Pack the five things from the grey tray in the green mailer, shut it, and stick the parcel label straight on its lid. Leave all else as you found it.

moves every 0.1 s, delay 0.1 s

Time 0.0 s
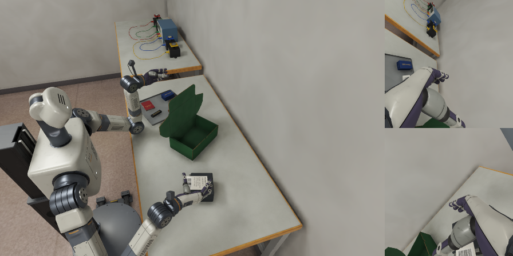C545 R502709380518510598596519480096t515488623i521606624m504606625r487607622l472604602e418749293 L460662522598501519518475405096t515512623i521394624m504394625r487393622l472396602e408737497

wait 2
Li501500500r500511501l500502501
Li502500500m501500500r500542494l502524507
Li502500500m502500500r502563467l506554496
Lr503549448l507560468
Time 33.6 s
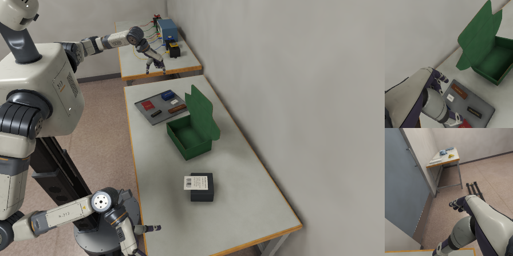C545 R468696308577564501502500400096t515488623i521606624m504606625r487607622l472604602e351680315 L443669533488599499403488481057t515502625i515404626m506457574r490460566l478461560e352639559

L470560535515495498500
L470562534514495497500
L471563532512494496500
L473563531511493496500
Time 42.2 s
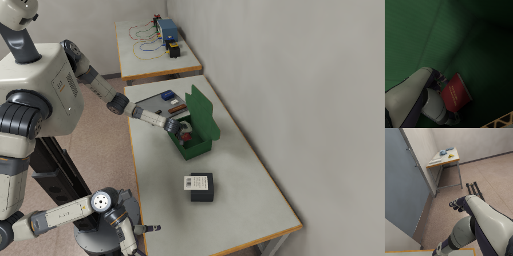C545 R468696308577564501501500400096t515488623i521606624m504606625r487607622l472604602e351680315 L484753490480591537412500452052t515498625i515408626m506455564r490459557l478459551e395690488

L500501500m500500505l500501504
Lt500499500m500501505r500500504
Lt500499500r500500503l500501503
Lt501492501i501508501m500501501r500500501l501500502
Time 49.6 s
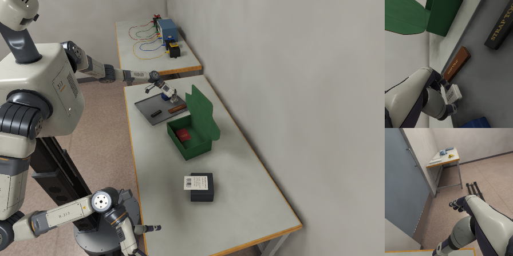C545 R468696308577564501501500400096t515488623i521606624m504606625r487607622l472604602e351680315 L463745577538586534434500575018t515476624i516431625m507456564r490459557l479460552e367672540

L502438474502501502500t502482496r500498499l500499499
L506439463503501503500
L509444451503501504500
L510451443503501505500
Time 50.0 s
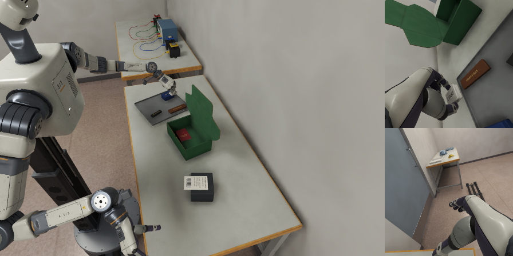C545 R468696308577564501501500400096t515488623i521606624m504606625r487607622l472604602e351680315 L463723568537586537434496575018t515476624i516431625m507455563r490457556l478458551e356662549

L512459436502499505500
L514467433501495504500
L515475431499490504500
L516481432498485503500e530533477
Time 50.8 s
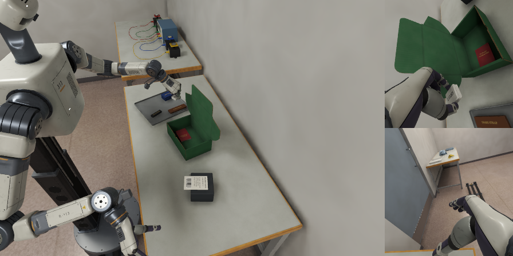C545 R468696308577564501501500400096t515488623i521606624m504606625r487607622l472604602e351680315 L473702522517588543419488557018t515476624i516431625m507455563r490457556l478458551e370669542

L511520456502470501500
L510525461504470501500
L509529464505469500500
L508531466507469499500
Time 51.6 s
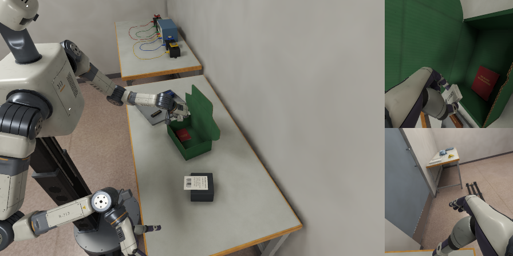C545 R468696308577564501501500400096t515488623i521606624m504606625r487607622l472604602e351680315 L479720494482585549402489482018t515476624i516431625m507455563r490457556l478458551e391688503

L506515488501479492500
L504509493501486495500
L502504497500493497500
hold
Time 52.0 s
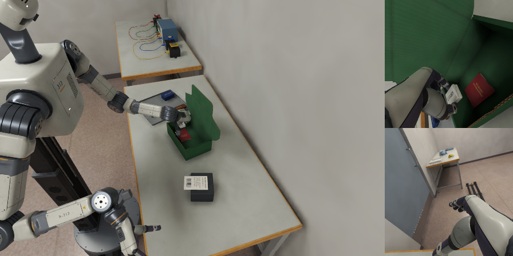C545 R468696308577564501501500400096t515488623i521606624m504606625r487607622l472604602e351680315 L481726488476586546411499455018t515476624i516431625m507455563r490457556l478458551e396689490

hold
hold
L500507501
L500516501
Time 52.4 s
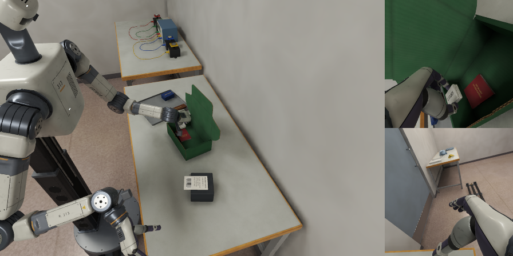C545 R468696308577564501501500400096t515488623i521606624m504606625r487607622l472604602e351680315 L481727488476586545412500453018t515476624i516431625m507455563r490457556l478458551e396689490

L500528501
L500535501
L500540501
L500538501
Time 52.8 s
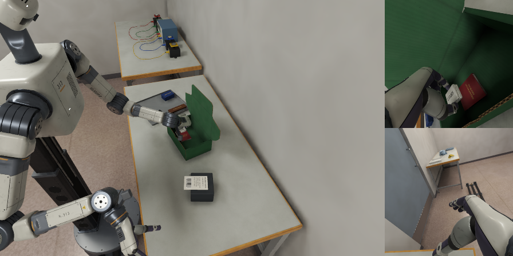C545 R468696308577564501501500400096t515488623i521606624m504606625r487607622l472604602e351680315 L482737488476586545412500453018t515476624i516431625m507455563r490457556l478458551e395690489

L500530500500500500500
L500522500
L500514500
L499509500t502486497i501512497
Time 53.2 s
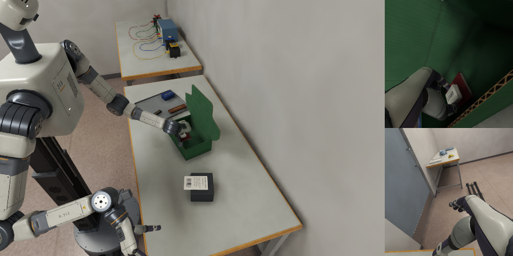C545 R468696308577564501501500400096t515488623i521606624m504606625r487607622l472604602e351680315 L482748488476586545412500453018t515476624i516431625m507455563r490457556l478458551e396690486

Lt500495499i500504499
L500501500t500501500i500499500
Lt500503500i501497500
Lt500505500i500496500
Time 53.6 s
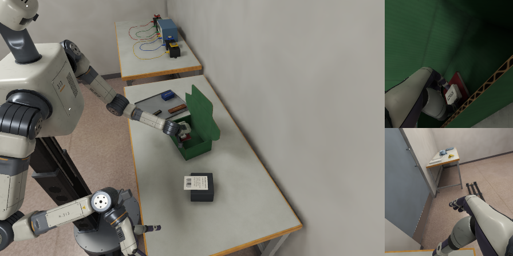C545 R468696308577564501501500400096t515488623i521606624m504606625r487607622l472604602e351680315 L482750488476586545412500453020t515478624i515429625m507455563r490457556l478458551e396690486

Lt500508500i500493500m500501505r500502504l500502504
Lt500506500i500495500m500502507r500501504l500501503
Lt500503500i500497500m500501508r500502507l501502506
Lm499500506r500501504l500500503
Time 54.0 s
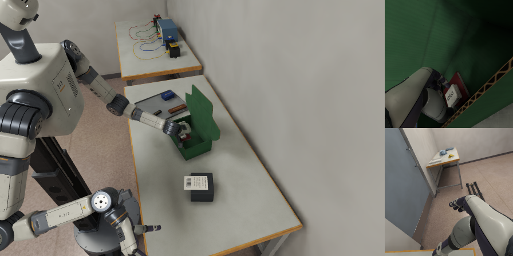C545 R468696308577564501501500400096t515488623i521606624m504606625r487607622l472604602e351680315 L482750488476586545412500453030t515485624i516422625m507457568r490458559l478460554e396690486

Li499500500m499499504r500500503l500500503
Lt500499500r500500502l500500502
Lm500500501r500500502
Lr500500502
Lm500500501r500500502l501500501
L500498500
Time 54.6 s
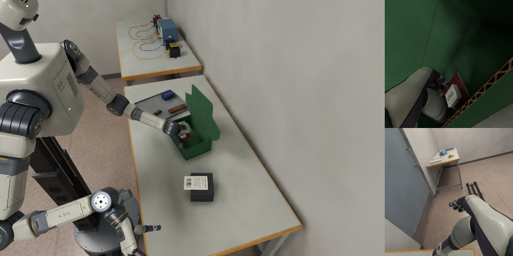C545 R468696308577564501501500400096t515488623i521606624m504606625r487607622l472604602e351680315 L482750488476586545412500453030t515484624i515422625m506457574r490459565l478460558e396690486

L500494500
L500484500
L500472501l500501501e500500508
L499459504501498498500e498500512
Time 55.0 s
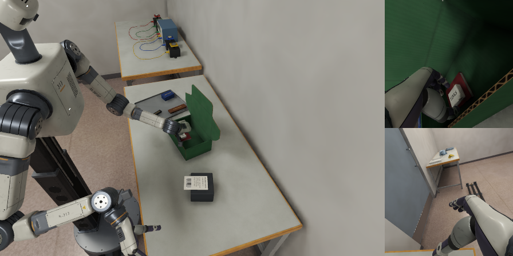C545 R468696308577564501501500400096t515488623i521606624m504606625r487607622l472604602e351680315 L482746488476586545412500453030t515484624i515422625m506457574r490459566l479460559e395690486

L498450509503496494500e496500514
L495449517506494489500t500512500i500488500e491502517
L492454526509493483500t500514500i500487500
L488465535509492479500
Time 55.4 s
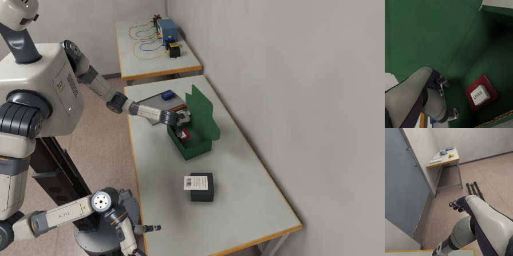C545 R468696308577564501501500400096t515488623i521606624m504606625r487607622l472604602e351680315 L481728493482586548415511449039t515490625i515415625m506456574r490459566l479461560e393690491

L485475541509492475500
L482484545507491473500
L479491546504491472500
L476497546500490472500e459500528
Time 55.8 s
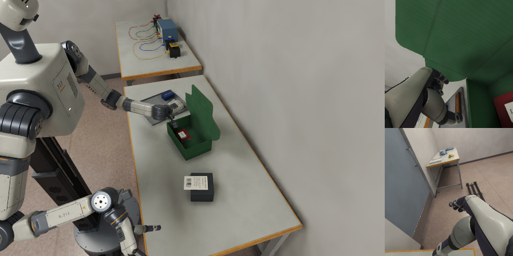C545 R468696308577564501502500400096t515488623i521606624m504606625r487607622l472604602e351680315 L476719508504583556429542443050t515498624i515409625m506456574r490459566l479461560e383692501

L474501546497490473500e458498527
L472504547495489474500e459496524
L471506548492489475500
L472507548490489476500
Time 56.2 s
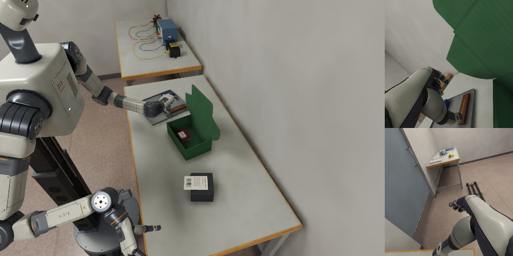C545 R468696308577564501502500400096t515488623i521606624m504606625r487607622l472604602e351680315 L466719525525580554456559433050t515498624i515409625m506456574r490459566l479461560e367692511

L472510549488489477500
L472512550487489478500
L474513551486489480500e470490514
L476514554484489482500e475489515
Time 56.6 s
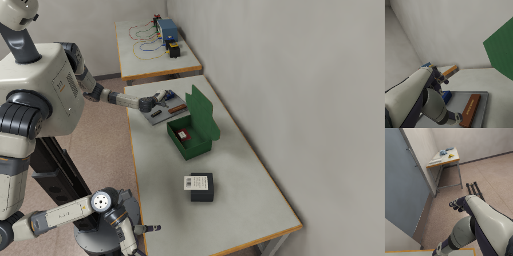C545 R468696308577564501502500400096t515488623i521606624m504606625r487607622l472604602e351680315 L457723543542578547484557419050t515498624i515409625m506456574r490459566l479461560e353690517

L479515556482489484500e480489515
L482517557480488486500e487491512
L487517557478487489500e496492512
L490517556478485492500e506494512
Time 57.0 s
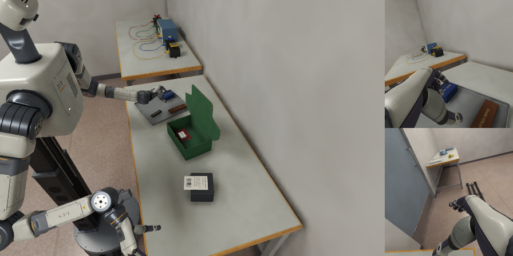C545 R468696308577564501501500400096t515488623i521606624m504606625r487607622l472604602e351680315 L450728562551578536504540408050t515498624i515409625m506456574r490459566l479461560e344686522

L495515554478483496500e517495511
L498513548480480499500e529498508
L502511540482478501500e539500504
L503510533486475503500e546501500
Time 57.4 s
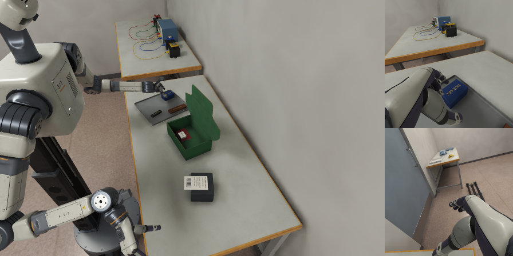C545 R468696308577564501501500400096t515488623i521606624m504606625r487607622l472604602e351680315 L447735583550583524530509405050t515498624i515409625m506456574r490459566l479461560e350684526

L505507525490474504500e551501497
L505505518493477505500
L504503510496483504500
L502502505499490502500
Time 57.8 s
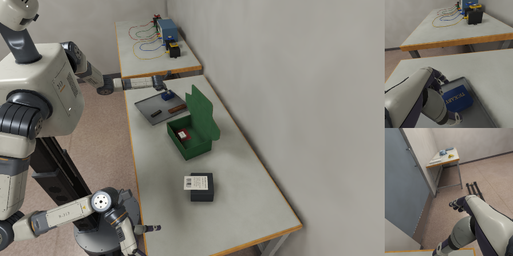C545 R468696308577564501501500400096t515488623i521606624m504606625r487607622l472604602e351680315 L448738593538588526557499418050t515498624i515409625m506456574r490459566l479461560e367684526

L500501502500495501500
L500500501
hold
hold
